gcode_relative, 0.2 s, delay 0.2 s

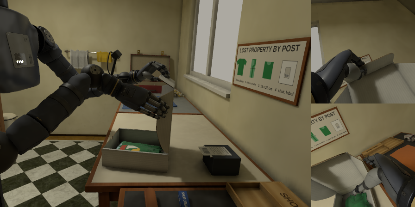R 583 -65 272, 53 62 -58, 76 -65 0, 96, tips 15 -12 123, 21 106 124, 4 106 125, -13 107 122, -28 102 103. L 634 88 354, 76 -54 -35, -34 11 -93, 0, tips 15 -41 123, 19 -54 126, 4 -53 125, -13 -51 122, -29 -51 110. Base. Camera 557 -754 442, 5 97 -23, 100 -4 5

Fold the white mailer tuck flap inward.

T1 G91 G1 X0.0 Y0.0 Z0.0 A0.0 B0.0 C0.0 S95.8
T2 G91 G1 X-0.5 Y0.1 Z-7.6 A-0.8 B-5.3 C0.2 S0.0
T2 M100 (ring) -0.1 0.8 -1.2
